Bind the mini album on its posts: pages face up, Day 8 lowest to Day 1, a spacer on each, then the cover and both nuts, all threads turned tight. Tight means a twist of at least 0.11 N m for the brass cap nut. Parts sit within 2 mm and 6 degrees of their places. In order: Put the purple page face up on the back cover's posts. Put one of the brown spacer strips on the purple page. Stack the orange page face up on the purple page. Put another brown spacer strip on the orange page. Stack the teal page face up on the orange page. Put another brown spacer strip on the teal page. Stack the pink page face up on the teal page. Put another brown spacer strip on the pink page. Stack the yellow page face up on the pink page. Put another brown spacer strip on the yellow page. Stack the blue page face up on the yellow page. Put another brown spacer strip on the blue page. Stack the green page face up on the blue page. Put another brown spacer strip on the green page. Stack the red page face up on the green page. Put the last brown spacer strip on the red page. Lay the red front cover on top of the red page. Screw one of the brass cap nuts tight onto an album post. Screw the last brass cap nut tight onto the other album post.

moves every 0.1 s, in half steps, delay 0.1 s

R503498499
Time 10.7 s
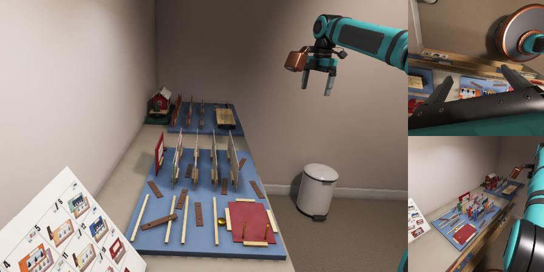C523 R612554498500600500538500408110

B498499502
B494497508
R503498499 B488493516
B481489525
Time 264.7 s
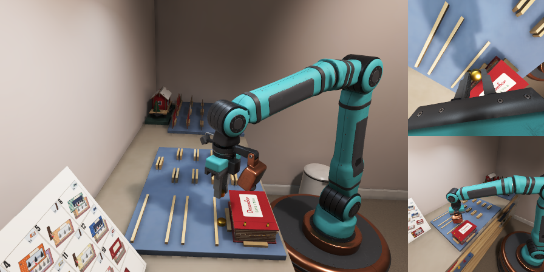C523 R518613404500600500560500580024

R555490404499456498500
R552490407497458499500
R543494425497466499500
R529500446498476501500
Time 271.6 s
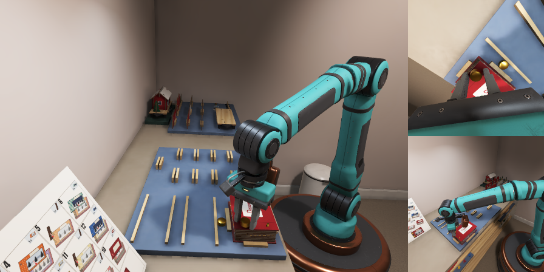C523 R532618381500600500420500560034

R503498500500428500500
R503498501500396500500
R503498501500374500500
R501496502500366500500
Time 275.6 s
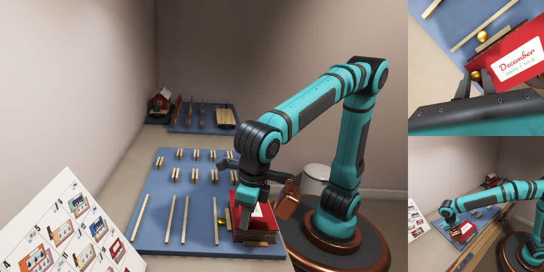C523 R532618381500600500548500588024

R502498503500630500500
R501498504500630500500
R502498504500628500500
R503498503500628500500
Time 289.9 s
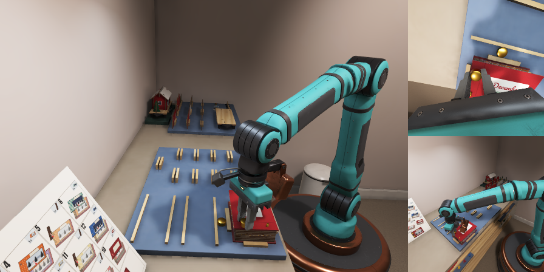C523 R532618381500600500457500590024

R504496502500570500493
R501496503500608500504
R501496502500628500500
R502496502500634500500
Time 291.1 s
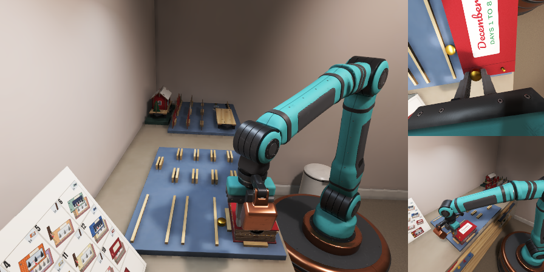C523 R532618381500600500600500492024

R503496504500634500500
R503496503500634500500
R502496503500636500500
R503496503500636500500
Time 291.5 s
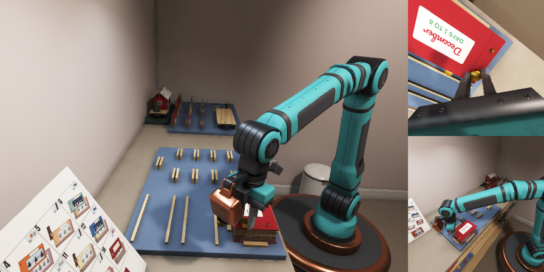C523 R532618381500600500562500422024

R502496504500636500500
R503496503500634500500
R502496502500634500500
R502496502500634500500
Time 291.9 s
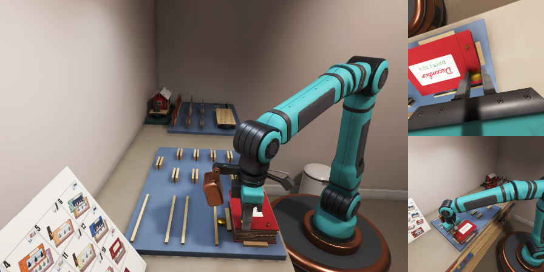C523 R532618381500600499484499401024

R502496501500636500500
R501496502500636500500
R501496502500636500500
R502496501500634500500
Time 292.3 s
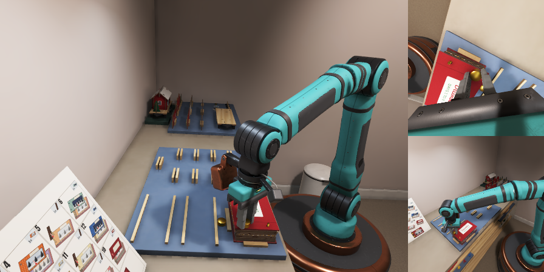C523 R532618381500600500416500445024

R502496501500634500500
R501496502500634500500
R502496502500636500500
R500496502500610500500
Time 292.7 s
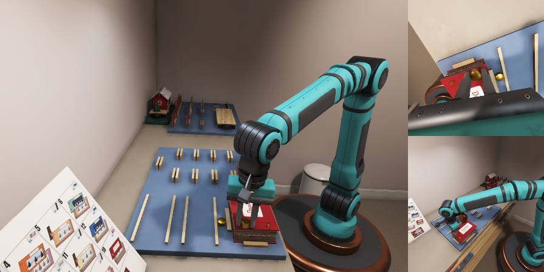C523 R532618381500600500403500524024

R501496502500566500500
hold
hold
hold
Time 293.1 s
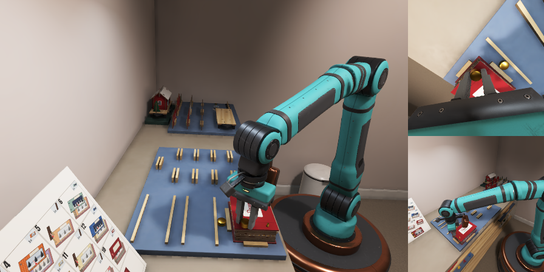C523 R532618381500600500420500560024

hold
R501494502498500501510
hold
hold
hold
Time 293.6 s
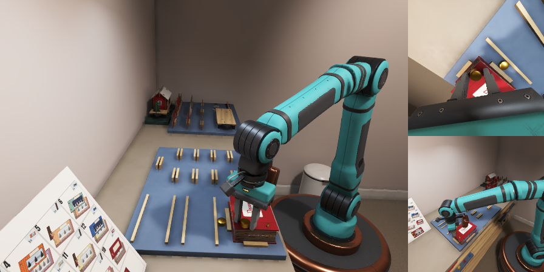C523 R532618381500600500420500560034

R501498502500476500500
R501498502500434500500
R501498502500396500500
R501498502500378500500
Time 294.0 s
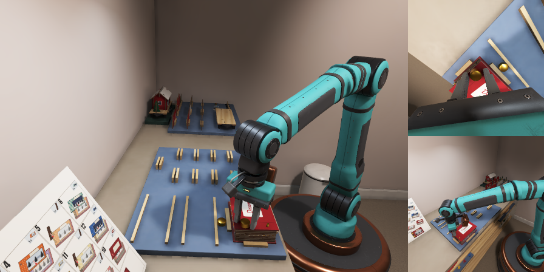C523 R532618381500600500412500548034

R503498501500372500500
R502496502500370500500
R504496502500370502500
R501496502499370502500
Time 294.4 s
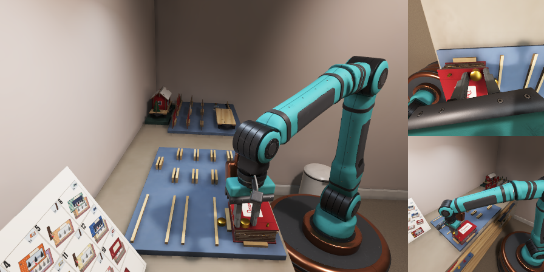C523 R532618381500600500404500473034

R503498504499372502500
R502498501500372500500
R501498502500372500500
R501496502500370500500
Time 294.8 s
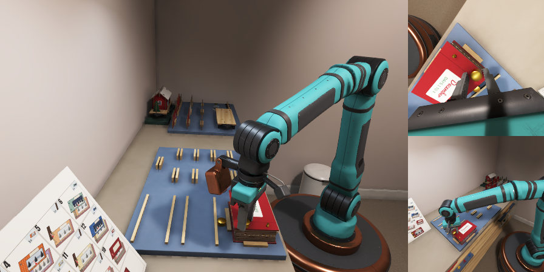C523 R532618381500600500451500413034

R501496502500370500500
R502496502500370500500
R502498502500370500500
R501498502498370499500
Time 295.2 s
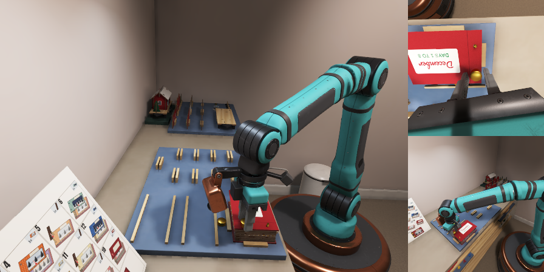C523 R532618381500600500528500404034

R501496503497372501500
R502496501499372502500
R503496503500372500500
R503498501500370500500
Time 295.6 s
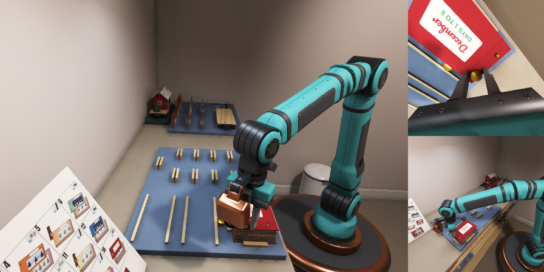C523 R532618381500600500588500453034

R501498502500370500500
R502496502500370500500
R502496502500372500500
R501496503500372500500
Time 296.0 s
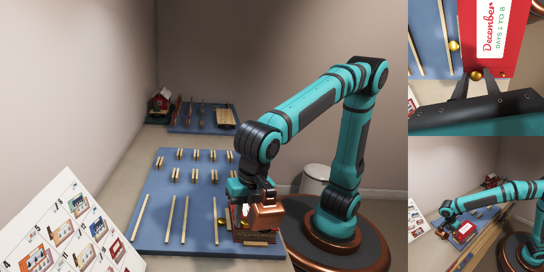C523 R532618381499600500595501530034

R501498503500370500500
R500498503500370500500
R501498502502370499500
R501496502502372499500
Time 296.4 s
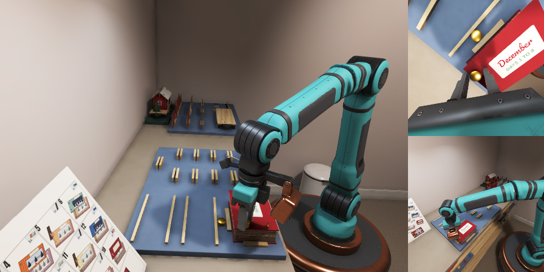C523 R532618381499600500545501589034

R502496501500394500500
R502496502500436500500
hold
hold
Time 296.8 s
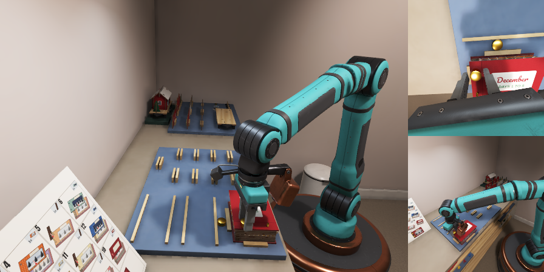C523 R532618381500600500482500598034

R502498502500500500480
hold
hold
hold
hold
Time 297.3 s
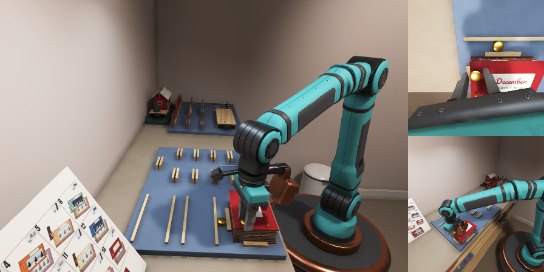C523 R532618381500600500479500598034

hold
hold
hold
R502496502500524500500
R502496502500566500500
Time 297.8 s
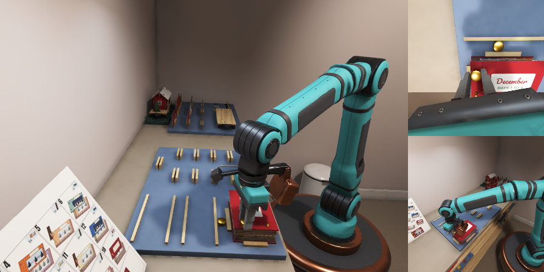C523 R532618381500600500480500598024

R502496502500602500500
R502496502500620500500
R502496502500626500500
R501496502500628500500
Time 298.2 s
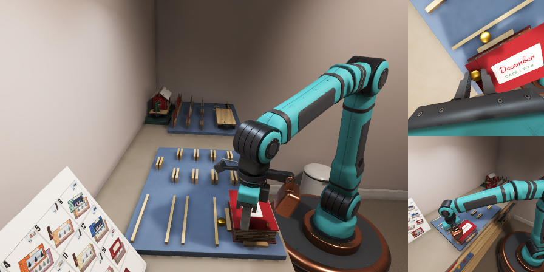C523 R532618381500600500538500592024

R502496504500628500500
R503496503500628500500
R502496504500628500500
R503496504500628500500
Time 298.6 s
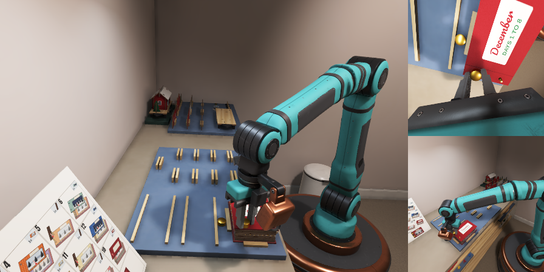C523 R532618381500600500592500538024

R501496502500626500500
R502496504500626500500
R502496504500614500500
R503496503500592500500
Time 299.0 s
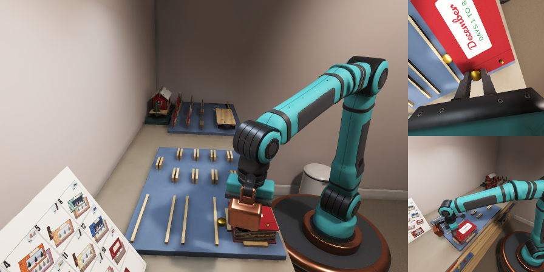C523 R532618381500600500593500463024

R502496504500572500500
R502496503500562500500
R503496503500560500500
R503496503500558500500
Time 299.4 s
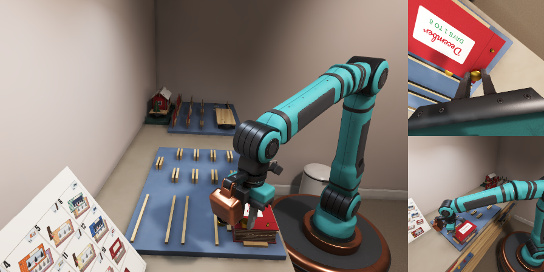C523 R532618381500600499566500425024

R503496503500558500500
R503496502500558500500
R503496504500560500500
R503496503500560500500
